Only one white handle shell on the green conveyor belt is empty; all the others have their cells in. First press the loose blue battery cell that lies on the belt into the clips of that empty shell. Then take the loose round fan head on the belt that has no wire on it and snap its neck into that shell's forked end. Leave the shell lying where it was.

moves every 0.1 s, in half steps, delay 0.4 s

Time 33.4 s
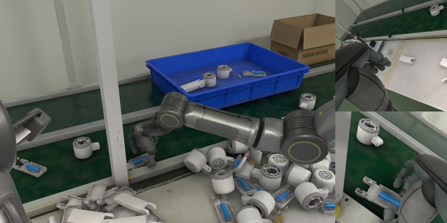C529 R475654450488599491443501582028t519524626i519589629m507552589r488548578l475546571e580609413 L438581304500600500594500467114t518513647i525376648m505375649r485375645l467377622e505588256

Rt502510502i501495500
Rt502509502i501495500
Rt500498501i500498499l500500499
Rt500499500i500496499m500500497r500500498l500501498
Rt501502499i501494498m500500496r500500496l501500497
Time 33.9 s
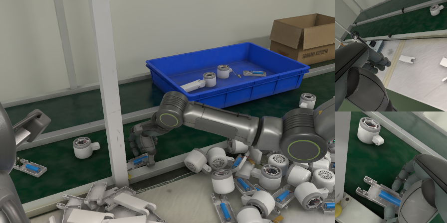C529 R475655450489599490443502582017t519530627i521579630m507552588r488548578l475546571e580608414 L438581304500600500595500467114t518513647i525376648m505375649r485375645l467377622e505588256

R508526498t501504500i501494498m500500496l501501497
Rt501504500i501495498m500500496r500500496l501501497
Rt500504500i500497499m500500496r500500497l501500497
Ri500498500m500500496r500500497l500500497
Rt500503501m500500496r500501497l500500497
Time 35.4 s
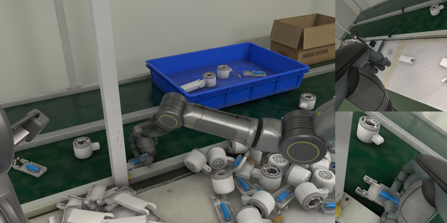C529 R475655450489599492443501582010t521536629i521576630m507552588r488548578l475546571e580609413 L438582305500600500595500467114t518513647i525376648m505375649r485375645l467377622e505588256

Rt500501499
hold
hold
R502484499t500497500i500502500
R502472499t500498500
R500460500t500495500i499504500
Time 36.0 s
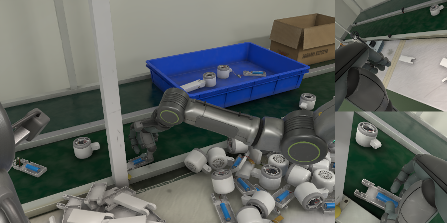C529 R475651450489599492443500582009t521537628i521575630m507552588r488548579l475546571e581609413 L438581305500600500594500467114t518513647i525376648m505375649r485375645l467377622e505588256

R502460499498502501500
R502470499
hold
R502494499500500500500
hold
hold
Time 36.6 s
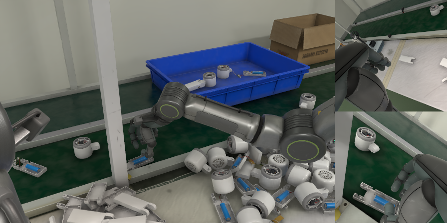C529 R475646450488599492444500583015t520533628i520579630m507552588r488548579l475546571e580609414 L438581305500600500595500467114t518513647i525376648m505375649r485375645l467377622e505588256

Rt500499501i500502502
Rt500493510i498510512
Rt501479519i497527519
Rt499466518i498535515
Rt500465508i500529505
Rt497477500
Rt498489498i501507498
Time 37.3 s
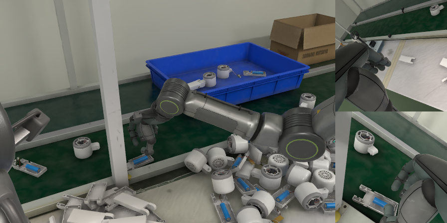C529 R475644450488599492444500583024t521527635i519587639m507552588r488548579l475546571e580608415 L438581305500600500595500467114t518513647i525376648m505375649r485375645l467377622e505588256

hold
hold
Rt500502501i500498501
hold
Ri500495501
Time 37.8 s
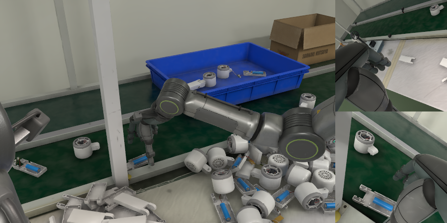C529 R475644450488599492444500583081t518488647i518622648m507552588r488548579l475546571e580608414 L438581305500600500595500467114t518513647i525376648m505375649r485375645l467377622e505588256

Rt500503501
R500500500t500504501i500495501m500500499r500500499
Rt500501500i499500500m500500501r500499500
Rt500503500i500499500m500500501r500500501
Ri500497500m500499500r500500501
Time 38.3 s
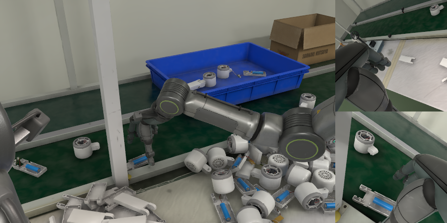C529 R475644450488599492444500583078t518490648i518619649m507552588r488548579l475546571e580608414 L438581305500600500595500467114t518513647i525376648m505375649r485375645l467377622e505588256

Rt499506501i500492501m500500497r500501498l500501498
Rt499500500i500499500m500500499r500500499l501500500
Rt500501500i500500499m500500501l500500501
Rt500498500i500501500r500500501
R503500501t500504501i500495501m500500499r500500499l500500499
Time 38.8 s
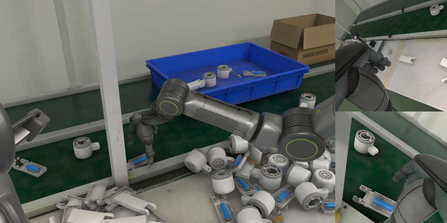C529 R475645450488599492444500583071t518494648i518615649m507551588r488548579l475546571e580608414 L438581305500600500595500467114t518513647i525376648m505375649r485375645l467377622e505588256

Rt500500499i499500500m500501500r500500501l501500500
Rt500502499i500501499
Rt500497499i500502499m500500501r500500501
Rt500504501i500494501m500500499r500500499l500500499
Rt500502500i500498500m500499500r500500499l500501500
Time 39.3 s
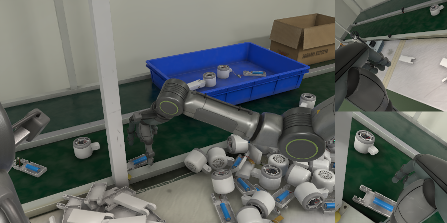C529 R475645450488599492444500583067t518497649i518611650m507552588r488548578l474546570e580608415 L438581305500600500595500467114t518513647i525376648m505375649r485375645l467377622e505588256

Rt500501500i500498500r500501500l500500501
Rt500503500i500497500m500500499r500500499l500500499
Rt500500499i500499500m500501500r500500501l500499500
R502498499t500503500i500499500
Rt500499500m500500501r500500501
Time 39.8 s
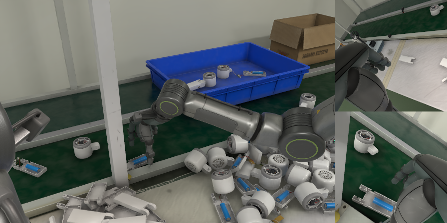C529 R475645451488599492444500583064t518499649i518609650m507552588r488548578l475547570e580608415 L438581305500600500595500467114t518513647i525376648m505375649r485375645l467377622e505588256

Rt500504500i500495500m500499499r500500499l501501499
Rt500502500i500499500m500499500r499500500l501501500
Rt500504500i500498500r499500500
R502500499t500501500i500499500m500500501r500500501
Rt500505500i500494500m500500499r501500499l500500499
Rt500502500i500501500m500501500r501500500l500499500
Rt500503500i500498500
Rt500501500i500501500m500500501l500500501
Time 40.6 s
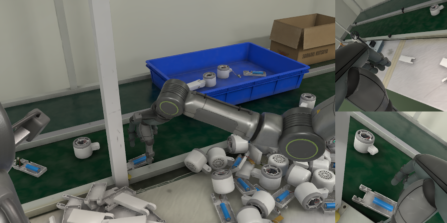C529 R475645451488599492444500583057t518503648i518606649m507551588r488548579l475547571e580608415 L438581305500600500595500467114t518513647i525376648m505375649r485375645l467377622e505588256

hold
Rt500506500i500495500m500500499r499500499l500501499
Rt500501500i500499500m500500501r499500500l501500500
Rt500503500i500498500m500500499
R500498500t500507500i500493500m500500498r500500498l501500498
Rt500503500i500497500m499500500r501500500l500500501
Rm500500501l500500501
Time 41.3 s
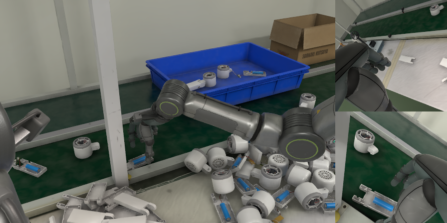C529 R475645451488599492444500583049t518509648i518601649m507552588r488548578l474547570e580608415 L438581305500600500595500467114t518513647i525376648m505375649r485375645l467377622e505588256

R502500499t499500500r500500501
Rt500502500i500498500
Rt500501500i500498500
Rt501505500i501494500m500500498r500500499l500500498
Rt500501500i500499500m500500501r500500501l500500499
Rt500503500i500497500m500500501r500501500
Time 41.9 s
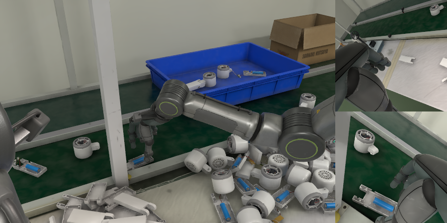C529 R475645451488599492444500583043t518513648i518598649m507552588r488548578l475547571e580608415 L438581305500600500595500467114t518513647i525376648m505375649r485375645l467377622e505588256

Rt500507499i500493499m500500499r500501498l501500499
R503498501t500503500i500498500m500501500r499500500l500500501
Rt500503500i500497500m500500499r500499500
Ri499500500m500500501r500500502l500500501
R502498499i500497500
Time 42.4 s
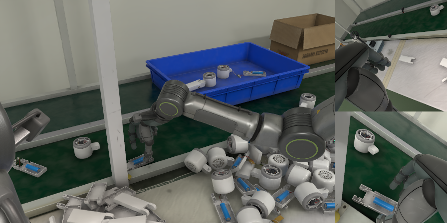C529 R475646451488599492444500583037t518517648i518593649m507552589r488548578l474547570e580608414 L438581305500600500595500467114t518513647i525376648m505375649r485375645l467377622e505588256

R500500500t500506499i500493499m500500498r500500498l501500498
Rt500503500i500498500m500500501r500499500l501500500
Rt500503500i500498500m500500501r500499500
Rt500505499i500495499m500500499r500501499l500500499
Rt499500500i500499500m500500501r500501500l500500501
Rt500499500i500502500m500500501
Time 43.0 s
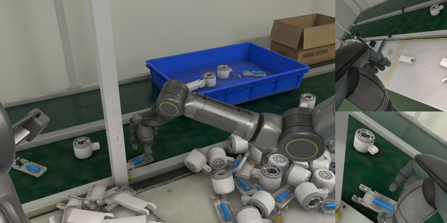C529 R475646451488599492444500583027t518524648i518585649m507552587r488548578l475547570e580608415 L438581305500600500595500467114t518513647i525376648m505375649r485375645l467377622e505588256

Rl500500501
hold
hold
R501516497502500499500
R501532497
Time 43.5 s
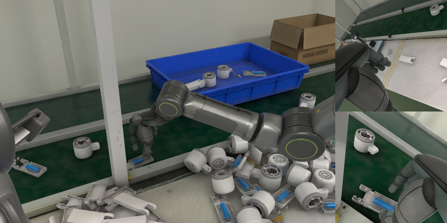C529 R475646451488599492444500583025t518525648i518586649m508552588r488548578l475546571e580608415 L438581305500600500595500467114t518513647i525376648m505375649r485375645l467377622e505588256

R501538497
R500534500
R499524503
R500518504
R500508504
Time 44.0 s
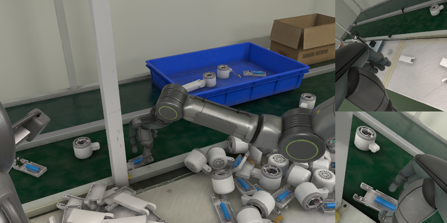C529 R475650451489599493444500583027t518525648i518587649m508552589r488548578l474547571e580609413 L438581305500600500595500467114t518513647i525376648m505375649r485375645l467377622e505588256

hold
hold
hold
Rt501503500
Rt501506500i500496500
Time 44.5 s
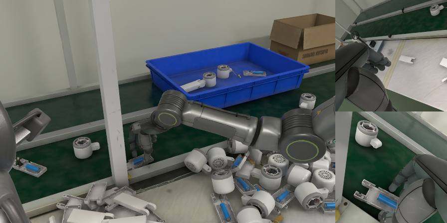C529 R474653451489599492444500583028t518523648i518587649m508552589r488548578l474547571e579608413 L438581305500600500595500467114t518513647i525376648m505375649r485375645l467377622e505588256

Rt501510500i500493500
Rt501512500i500490500
Rt500513500i500491500
Rt500504500i499500500
Rt501506499i501496499m500500499
Rt501511497i501491497m500500496r500500497l501500497
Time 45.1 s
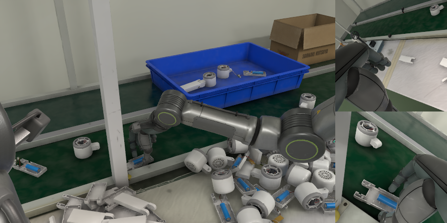C529 R474653451489599492444500583026t517523648i518584649m508552589r488548578l474547571e579608414 L438581305500600500595500467114t518513647i525376648m505375649r485375645l467377622e505588256

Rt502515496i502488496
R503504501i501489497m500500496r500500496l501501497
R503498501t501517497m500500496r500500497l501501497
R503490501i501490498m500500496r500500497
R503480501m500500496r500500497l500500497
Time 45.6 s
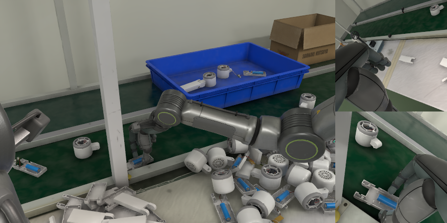C529 R474653451489599492444500583021t517526648i518578648m508552585r488548576l475547569e579608414 L438581305500600500595500467114t518513647i525376648m505375649r485375645l467377622e505588256

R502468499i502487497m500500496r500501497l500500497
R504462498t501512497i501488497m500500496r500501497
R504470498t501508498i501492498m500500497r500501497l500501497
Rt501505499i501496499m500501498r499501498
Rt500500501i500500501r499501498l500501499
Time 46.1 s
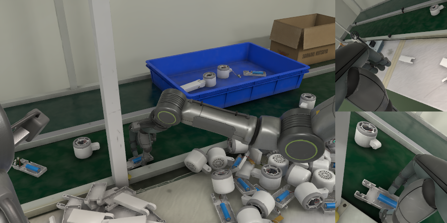C529 R474651451489599493444500583020t518528648i518580649m508552579r489548571l475548564e579608414 L438582305500600500594500467114t518513647i525376648m505375649r485375645l467377622e505588256

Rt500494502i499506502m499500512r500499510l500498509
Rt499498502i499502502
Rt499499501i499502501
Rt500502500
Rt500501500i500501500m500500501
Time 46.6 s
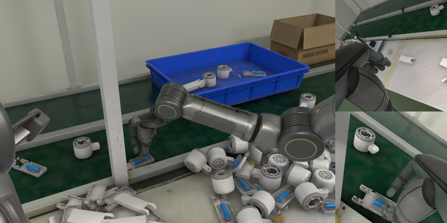C529 R474648451489599493444500583009t518536647i519573648m508552578r488549570l474548564e579608414 L438581305500600500595500467114t518513647i525376648m505375649r485375645l467377622e505588256

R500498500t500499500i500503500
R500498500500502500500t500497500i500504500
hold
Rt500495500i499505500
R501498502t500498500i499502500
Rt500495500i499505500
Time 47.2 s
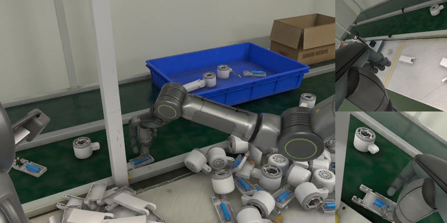C529 R474648451489599493444500583012t518534648i518577649m507552589r489548578l474546571e579608414 L438581305500600500595500467114t518513647i525376648m505375649r485375645l467377622e505588256

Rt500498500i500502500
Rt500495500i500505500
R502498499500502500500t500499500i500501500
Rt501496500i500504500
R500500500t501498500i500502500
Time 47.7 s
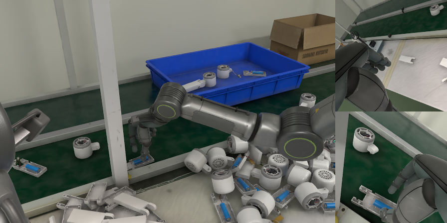C529 R474648452489599493445500583021t518528648i518583649m507552589r489548578l474546571e579607414 L438581305500600500595500467114t518513647i525376648m505375649r485375645l467377622e505588256

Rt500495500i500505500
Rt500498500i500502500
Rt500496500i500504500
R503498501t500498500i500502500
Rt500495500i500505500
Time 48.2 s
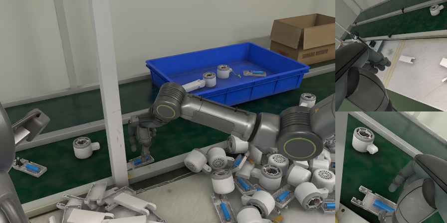C529 R474648452489599493446500584028t518524648i518587649m507552589r489548578l474546571e578607414 L438581305500600500595500467114t518513647i525376648m505375649r485375645l467377622e505588256

R501498502498502501500t500498500i500502500
Rt500495500i499504500
Rt500493500i499506500
R502498499t500492500i500508500
hold
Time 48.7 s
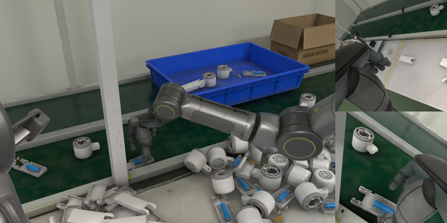C529 R474648452489599493446500584035t518519648i518593649m507552589r489548578l474546571e578607415 L438581305500600500594500467114t518513647i525376648m505375649r485375645l467377622e505588256

hold
hold
hold
R502502504497500508500
R501506506495500513500
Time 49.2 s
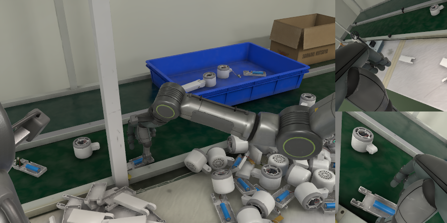C529 R473648452488599492446500584048t518511648i518601649m507552589r489548578l474546571e578607415 L438581305500600500595500467114t518513647i525376648m505375649r485375645l467377622e505588256

R502514508495500513500
R502518505
R500516504
R498512505
R494504511
R493502519
R490498527500500500500
